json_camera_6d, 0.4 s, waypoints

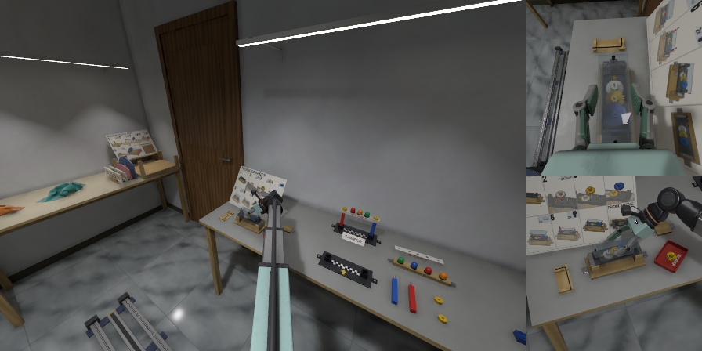R -84 225 1151, -64 42 64, 55 -33 77, 53. Camera 771, 0 -92 -40
{"arm": {"position": [-0.084, 0.225, 1.151], "rotation": [-0.537, -0.844, 0.016, 0.547, -0.333, 0.768], "gripper": 0.053}}

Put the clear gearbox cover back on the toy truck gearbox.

{"arm": {"position": [-0.084, 0.234, 1.155], "rotation": [-0.539, -0.842, 0.016, 0.547, -0.336, 0.767], "gripper": 0.043}}
